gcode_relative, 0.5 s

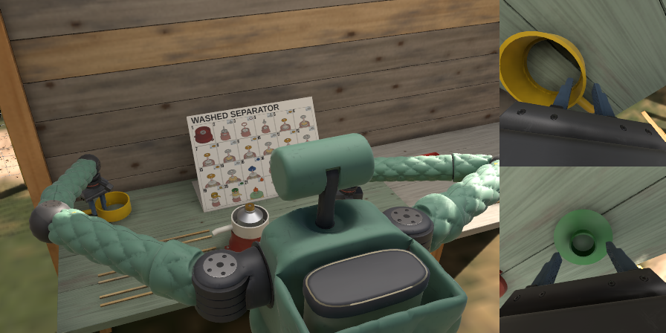R 561 -363 72, 1 0 -100, -30 -95 0, 84. L 949 528 58, 0 0 -100, -52 86 0, 36. Base. Camera -657 407 1199, 80 -26 -54, -32 -95 -2

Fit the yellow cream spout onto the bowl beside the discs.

T2 G91 G1 X-0.7 Y0.3 Z-3.1 A0.0 B0.0 C0.0 S0.5
